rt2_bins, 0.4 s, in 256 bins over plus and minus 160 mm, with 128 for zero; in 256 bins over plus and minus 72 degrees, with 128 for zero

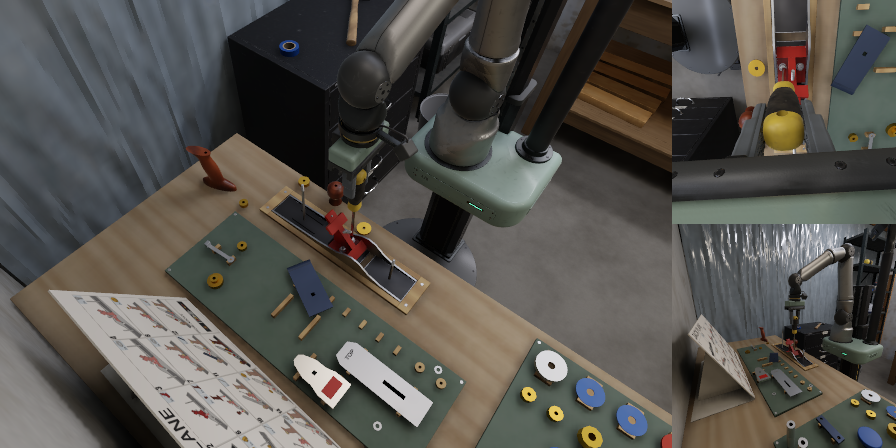R 410 -46 1027, 0 1 -100, 100 5 0, 31. Base. Camera 846 237 1639, -46 -34 -82, -62 78 3

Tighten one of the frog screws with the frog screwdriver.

0 128 132 126 128 128 128 205 128 128 128
